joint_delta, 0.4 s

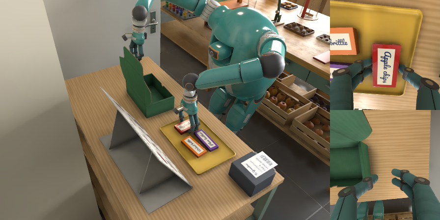R joints 119 63 -94 93 -75 79 -38, 541 -189 146, 12 -1 -99, 0 -100 1, 29, tips 0 -24 145, 12 22 147, -12 22 147. L joints 112 69 -108 99 -76 65 -39, 501 259 21, 1 0 -100, 8 -100 0, 56, tips 0 37 145, 12 -35 146, -12 -36 146. Torso joints 455. Base. Camera 1040 992 888, -38 -66 -65, -87 48 2

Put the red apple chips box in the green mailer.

R501500500500500500500501t500500500i500500500m500500500 L499500499500499498500479t500488498i500510498m500510499 B500500500
